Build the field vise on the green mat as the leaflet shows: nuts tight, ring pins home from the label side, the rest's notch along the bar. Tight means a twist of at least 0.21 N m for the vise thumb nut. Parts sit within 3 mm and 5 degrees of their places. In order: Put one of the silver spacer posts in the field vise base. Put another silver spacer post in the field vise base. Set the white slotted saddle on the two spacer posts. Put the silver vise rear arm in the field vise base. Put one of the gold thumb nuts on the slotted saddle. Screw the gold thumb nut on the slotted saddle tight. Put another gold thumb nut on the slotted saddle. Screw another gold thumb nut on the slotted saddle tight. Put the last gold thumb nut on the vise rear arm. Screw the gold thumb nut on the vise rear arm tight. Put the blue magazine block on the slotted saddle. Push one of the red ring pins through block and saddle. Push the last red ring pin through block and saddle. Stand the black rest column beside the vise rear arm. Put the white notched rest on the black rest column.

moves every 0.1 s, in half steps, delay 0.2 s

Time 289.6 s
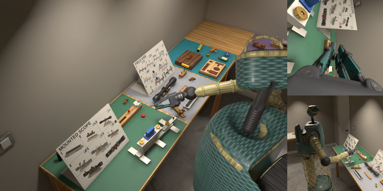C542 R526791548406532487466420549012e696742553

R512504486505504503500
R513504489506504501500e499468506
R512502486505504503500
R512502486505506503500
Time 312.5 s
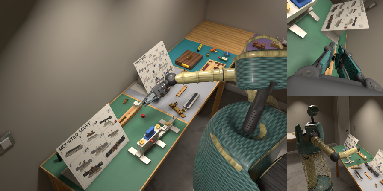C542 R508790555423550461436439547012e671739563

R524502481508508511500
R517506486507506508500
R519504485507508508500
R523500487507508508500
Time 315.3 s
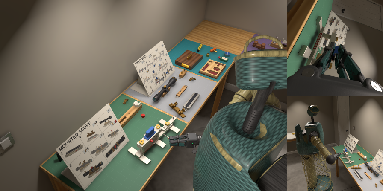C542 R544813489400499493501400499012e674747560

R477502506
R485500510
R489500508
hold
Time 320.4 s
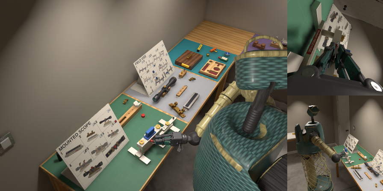C542 R525814498400498494502400498012e660747563

R500500500500500500500
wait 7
R500500500500500500518
R500502500
hold
R498502499
hold
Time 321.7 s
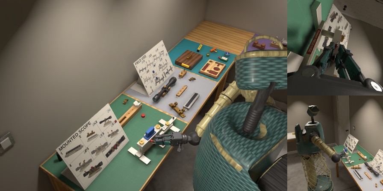C542 R525814498400498494502400498023e660747563

hold
R505500496
R520500488
R538498480498500499522
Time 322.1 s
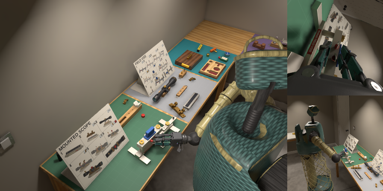C542 R525815498400498494502400498030e660748563

R560490482499502497500
R571480495498504495500
R562464529496508491500
R544450562496510486500
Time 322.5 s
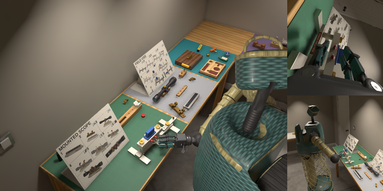C542 R533814495400499495501400498053e667747562

R526446578496506482500
R512444579498502478500e582418483
R492444575499494477500e563426484
R474448570501486473500e538426493
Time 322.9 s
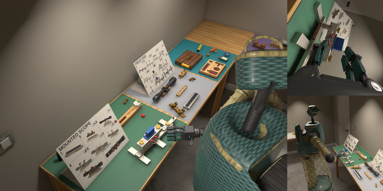C542 R544805505400509500491400502052e685733560

R463456560501482473500e502426505
R461464547499484472500e474422515
R461468538499484472500
R467470532498486474500
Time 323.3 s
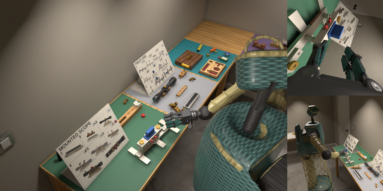C542 R539793522405530491470404500052e692713559

R472478523497490476500
R473480520498492474500
R473482520498494474500
R475480521498494474500
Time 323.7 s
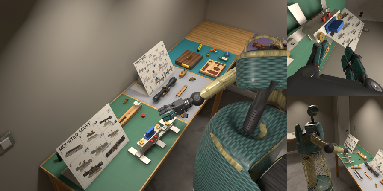C542 R532787528413546482453412498052e679694563

R474480518497494471500
R472476519495498463500
R468474521493502458500e386372475
R465472522493504453500e392390469
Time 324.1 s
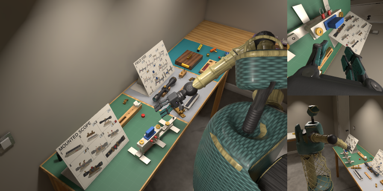C542 R528783532423560477439421498052e667677563

R468470521491508445500e387402464
R471466521489514444500e387412462
R475474514491514454500e411444471
R480482507495510468500e443474483
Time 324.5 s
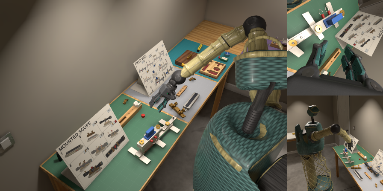C542 R521777537446580474416446505052e644654557

R491492504498504483500e473494495
hold
hold
hold
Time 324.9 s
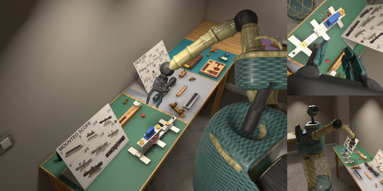C542 R517772539465590473406468514052e632646553

hold
hold
R500502500
hold
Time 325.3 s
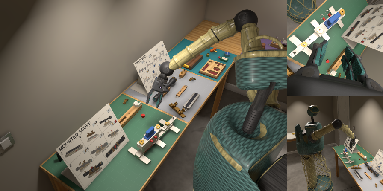C542 R517772539466590473406468514052e631646553

hold
hold
B500500501
B500500506
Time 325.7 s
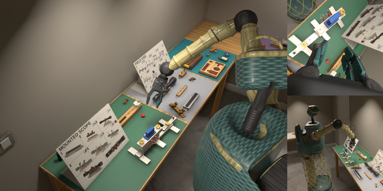C542 R517773539466590473406468514052e631647553

B500500515
B500500526
R495502497 B500500536
B500500546
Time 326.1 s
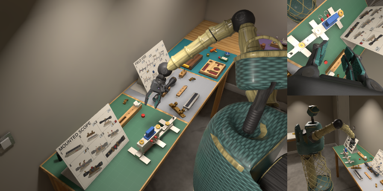C542 R511772535467590471406468510052e625647554

B500500554
B500500561
R499498497 B500500568
R497498496 B500500574
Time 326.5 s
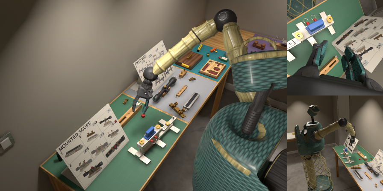C542 R490773518472590467405468495052e599647555

B500500578
B500500579
B500500581
B500500580
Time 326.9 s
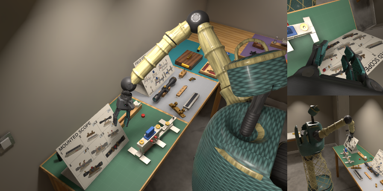C542 R466773492479590462408468476052e571647552

B500500578
B500500575
B500500571
B500500565
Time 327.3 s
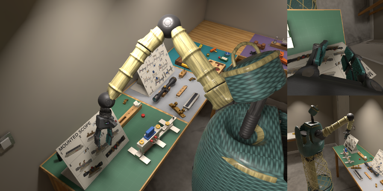C542 R445773452490590458418468453052e526647534

B500500558
R502500501 B500500550
B500500541
B500500531
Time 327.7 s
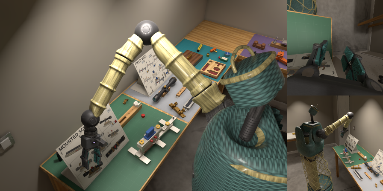C542 R438773426497590457426468440052e507647522

R501498503 B500500520
B500500510
R503498504
hold
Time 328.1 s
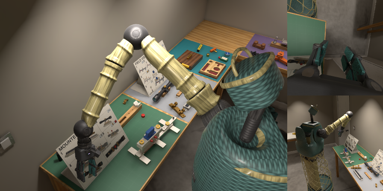C542 R435773412500590456431468435052e495647511

R500500500
hold
hold
hold
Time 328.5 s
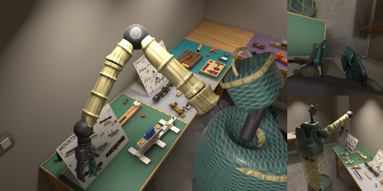C542 R436773412500590456431468434052e494647511

R488486514499512497500
R474470531499524493500e522498527
R458456548499534490500e530500541
R450450559498542487500e534494539
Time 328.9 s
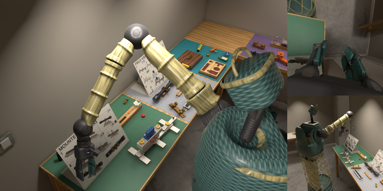C542 R434771414499590456427469439052e495646512

R443450567498546487500e534500543
R440450570499548486500e530500537
R437454571499548486500e526504532
R436458572498546487500e522508530
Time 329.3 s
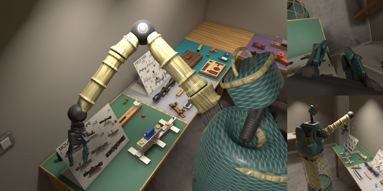C542 R421759430492589455407477470052e504646523

R434466576498544487500e515506522
R433468578497542489500e511512522
R433476578497538489500e506524523
R432484579497536489500e500522516
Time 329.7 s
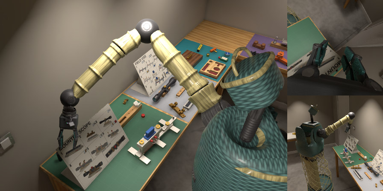C542 R409751444487589456401485499052e507648527

R432494579498534492500e493522510
R431504578497532494500e491540518
R433522578497532494500e483548514
R440540574497530494500
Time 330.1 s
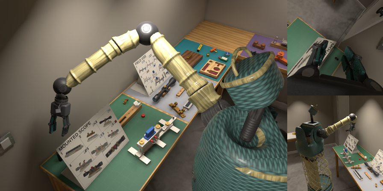C542 R394748461482589457403493525052e507653531

R449562561497524494500
R459582546497518496500e472568510
R475596530501512498500e475572512
R489604517500508500500
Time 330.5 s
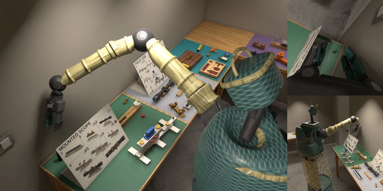C542 R381761477479588458411500545052e501667534

R495606504
R502606496
R503604495
R504598497
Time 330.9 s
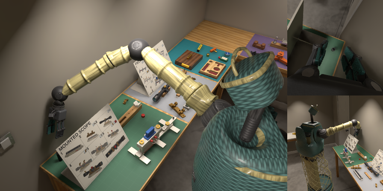C542 R379783480478588459412501548052e496680534

R504580497
R502560496
R502538496
R502526496
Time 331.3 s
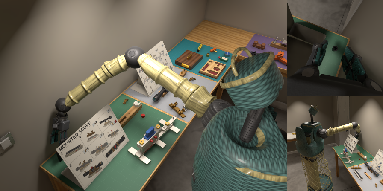C542 R379801480478588459412501548052e492690533

R501516498
R501510498
R501506498
hold
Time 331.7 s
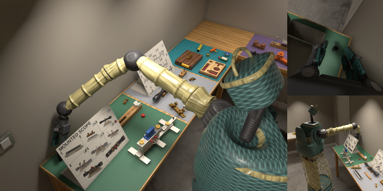C542 R379806480477588459412500548052e491693532

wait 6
R501498498
hold
R501498498
hold
hold
R497520496
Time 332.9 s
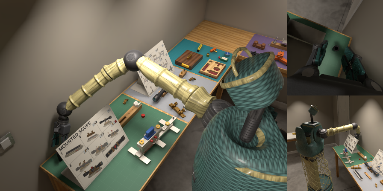C542 R379806480477588459412500548052e491693532

R492540494
R487558491
R485560490e487556491
R489554487e489554492
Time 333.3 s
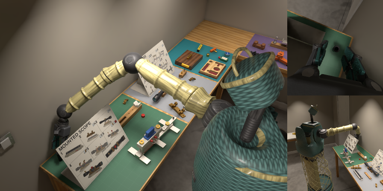C542 R378812479478588459412500548052e489696531

R492542489e488540489
R492528489
R495520488
R498514492
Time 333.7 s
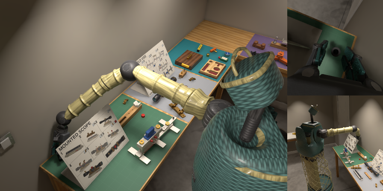C542 R375823477478588459412500548052e486706528

R500508496
hold
R501500498
hold
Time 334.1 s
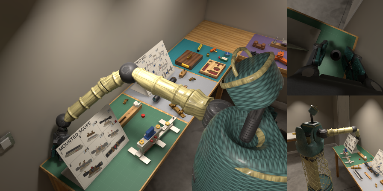C542 R374826475478588459412500548052e485709526

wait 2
R501500498500500500460
R501500498500500500460
R501500498500500500460
R500498500500500500468
hold
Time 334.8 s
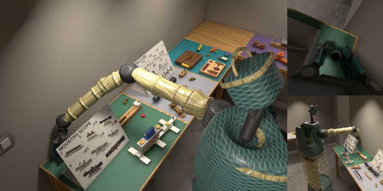C542 R374826475477588459412500548022e484709526

hold
R501496498
R501476498
R501448498
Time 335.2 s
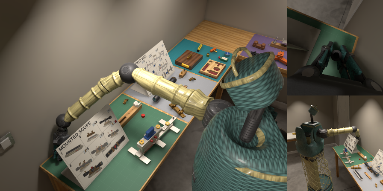C542 R374826475478588459412500548022e485709526

R500418500
R503402499
R503392499
R506390501501498498500
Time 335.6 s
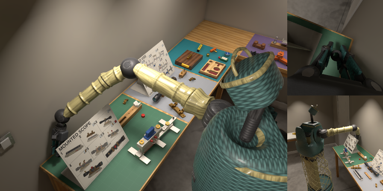C542 R374810476477588459412500548022e488699529

R509390505
R511388506
R510388503
R512390504500498500500
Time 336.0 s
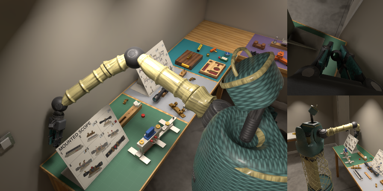C542 R376787477477588459412500548022e493685533

R517390502
R525392504499496497500
R539398503
R555408500500496500500
